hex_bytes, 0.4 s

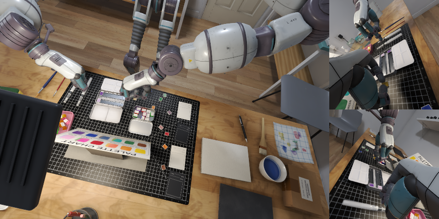R -241 591 391, 18 98 -9, 88 -21 -44, 0, tips 29 55 100, 26 60 154, 8 54 93. L -28 611 368, 0 99 -16, 99 2 17, 0, tips 24 -43 134, 27 -71 136, 9 -54 82. Base. Camera 654, 15 87 47, 99 -17 0

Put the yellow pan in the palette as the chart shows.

800800800800800800FFF80080080080080080080080080078A5AD81C8375DAA16FFF8008008008008008008007E67FC800800800
